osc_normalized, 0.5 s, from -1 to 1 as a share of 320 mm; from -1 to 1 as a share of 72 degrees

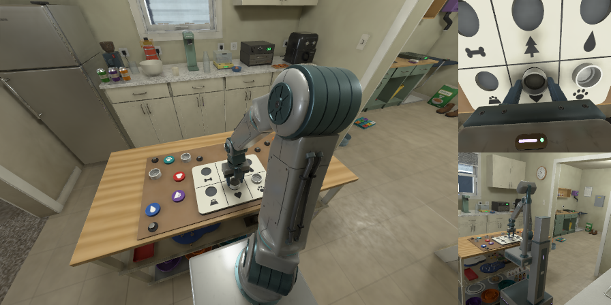R 399 -31 60, 0 1 -100, -2 -100 -1, 53. Base. Camera 2 124 652, 69 -22 -69, -30 -95 0

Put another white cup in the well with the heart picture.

[0.000, 0.000, -0.040, 0.000, 0.000, -0.003, -0.23, 0.000, 0.000, 0.000]
